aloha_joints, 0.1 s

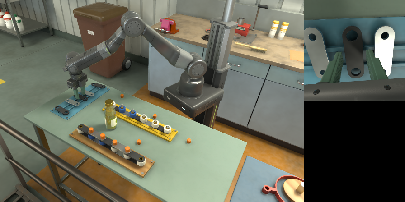R joints 27 61 54 0 65 42, 618 -354 891, 0 0 -100, -93 -36 0, 39. Torso joints 478. Base. Camera 1015 736 1689, -52 -60 -61, -77 64 3
[0.465, 1.060, 0.945, -0.002, 1.138, 0.735, 0.35, 0.478, 0.000, 0.000, 0.000]

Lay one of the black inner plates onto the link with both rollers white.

[0.464, 1.069, 0.945, -0.002, 1.128, 0.735, 0.35, 0.478, 0.000, 0.000, 0.000]
